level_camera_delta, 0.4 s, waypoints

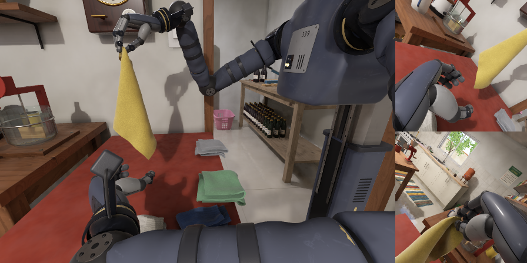R -205 -43 559, -44 85 -28, -71 -53 -47, 0, tips 17 47 122, 22 60 126, 4 50 123, -12 50 122, -28 52 110. L -137 215 332, 28 21 94, 96 0 -29, 49, tips 14 -15 124, 21 -79 125, 4 -80 125, -13 -80 122, -28 -82 109. Base. Camera 1161, -1 35 94, 100 3 0

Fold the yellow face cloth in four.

R500500500500501500500t500512495i498485495m500499500r500501500l500502500 L500500500500500500499t500500500i500500500m500501500r500500500l500500500 B500500500
